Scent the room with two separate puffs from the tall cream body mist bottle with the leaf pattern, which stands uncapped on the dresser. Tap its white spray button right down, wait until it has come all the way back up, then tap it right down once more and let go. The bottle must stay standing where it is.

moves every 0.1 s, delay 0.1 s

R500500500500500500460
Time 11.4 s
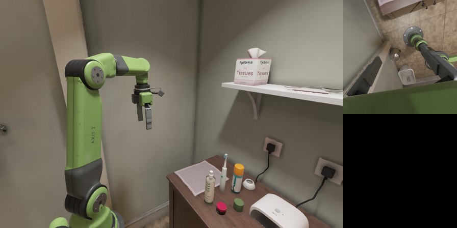C518 R469561413500600500548500412104

R502501500500500500460
R505503499500500500460
R511506498500500500460
R518509498500500500460
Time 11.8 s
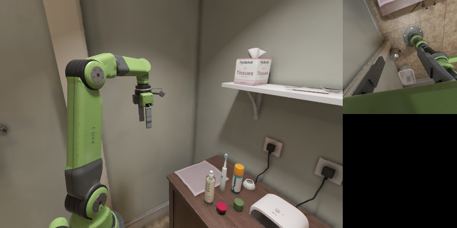C518 R470562413500600500548500412077

R527513497500500500460
R534517495500500500460
R541521494500500500460
R545523495
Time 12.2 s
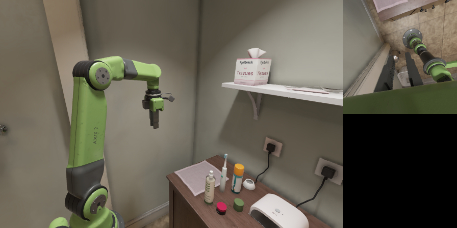C518 R482568411499600500548500412020

R548524494
R549525494
R549526494
R548526494
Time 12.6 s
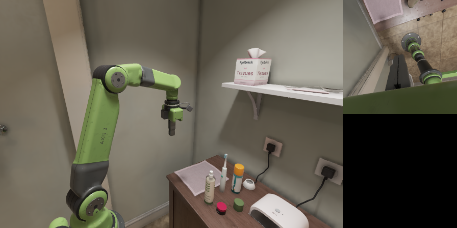C518 R500577409499600500548500412000

R548527493
R548527494
R548529494
R546530494
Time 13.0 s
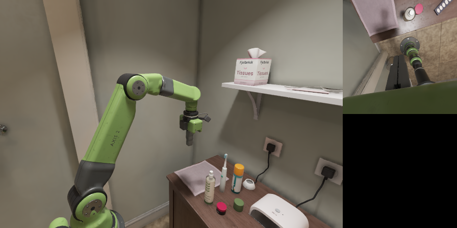C518 R522589406499600500548501412000

R543529495
R539528496
R534528496
R527526496
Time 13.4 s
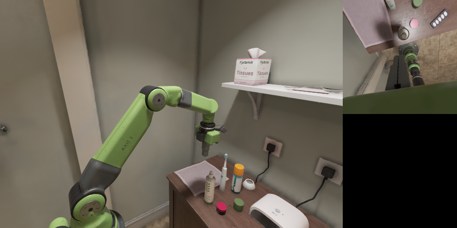C518 R538600404499600500548500412000

R519523498
R513520498
R507515499
R503511500
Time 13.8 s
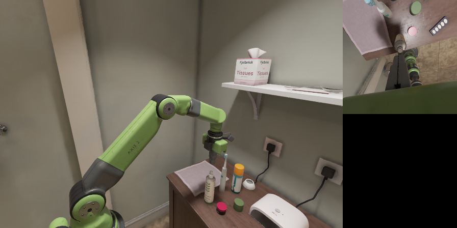C518 R547611403499600500548500412000

R501506500
hold
R500500500
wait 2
R499501500
R499504500
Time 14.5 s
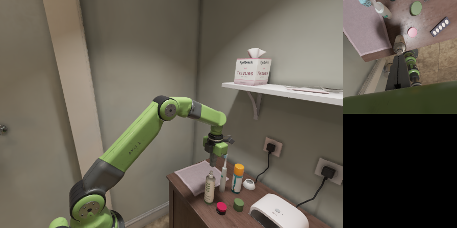C518 R547613403500600500548500412000

R498508500
R498513499
R498516499
R499516499
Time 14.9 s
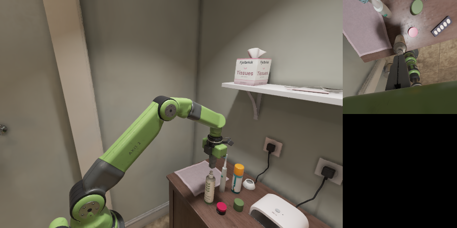C518 R547615403500600500548500412000

R499514500
R499514500
R499514499
R498517498
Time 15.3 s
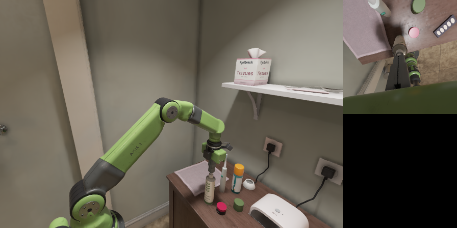C518 R546621403500600500548500412000

R497520498
R497521498
R497521498
hold
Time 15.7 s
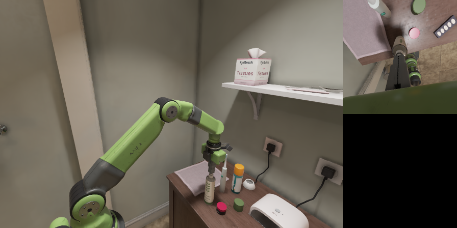C518 R546622403501600501548500412000

hold
R499510499
R500499500
R500493500
R500488500
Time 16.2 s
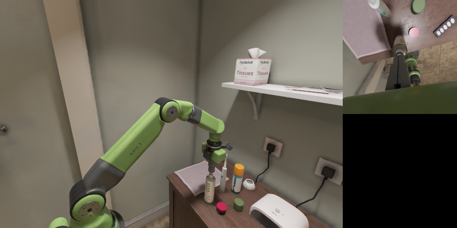C518 R546621403500600500548500412000

R501489500
R501494500
hold
hold
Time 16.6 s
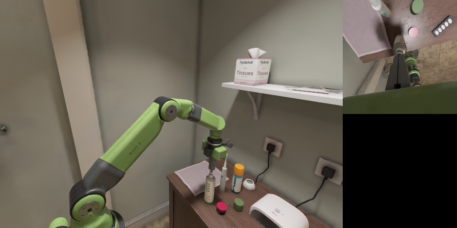C518 R546618403500600500548500412000

R500505500
R500511500
R499515500
R498515499
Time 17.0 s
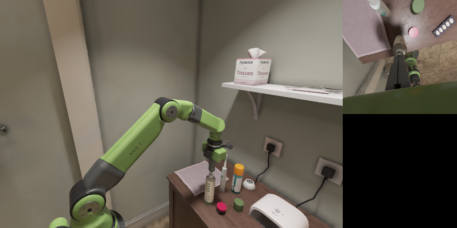C518 R546621403500600500548500412000

R498514499
R497518498
R497520498
R497521498
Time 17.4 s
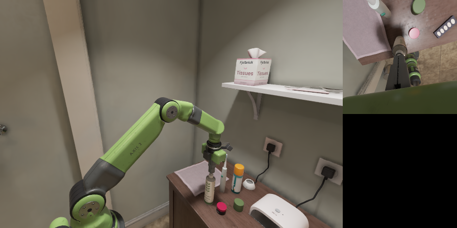C518 R547622403501600501548500412000

R496521498
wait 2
R498508499
R499496500
R499487500
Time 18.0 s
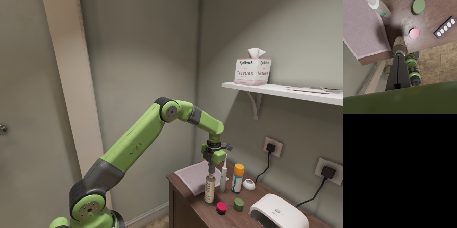C518 R547622403502600501548500412000

R499476499
R496467497
R493464495500500500540
R489463492500500500540
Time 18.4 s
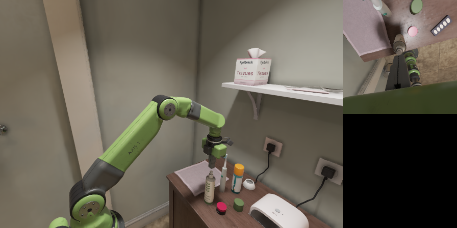C518 R546613402500600500548500412000

R485464490500500500540
R481468488500500500540
R480473487499500500540
R481480488499500500540
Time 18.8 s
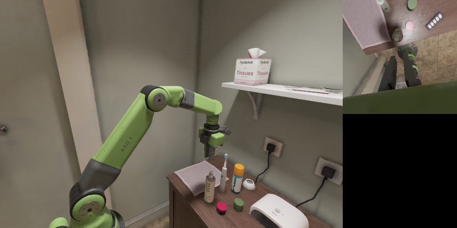C518 R541600399500600501548500412017

R483485489500500500540
R487490492500500500540
R492494494500500501537
hold
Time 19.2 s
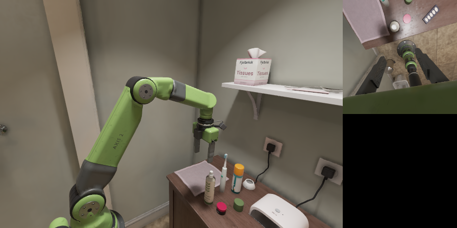C518 R533592394501600500548500412081

hold
hold
hold
hold
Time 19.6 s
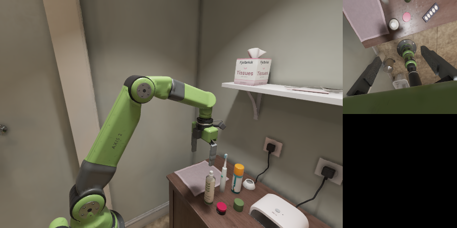C518 R532591393500600500548500412104

hold
hold
hold
hold
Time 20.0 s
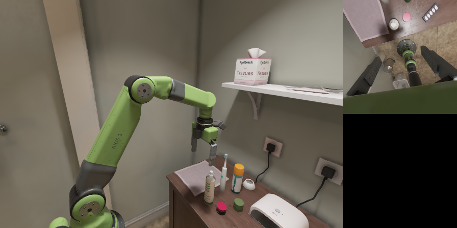C518 R532591393500600500548500412104

hold
hold
hold
hold
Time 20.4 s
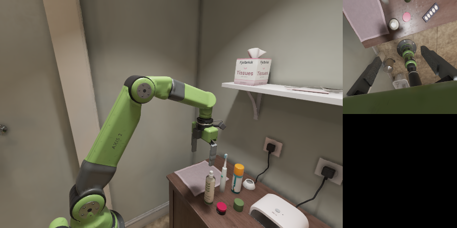C518 R532591393500600500548500412104

done
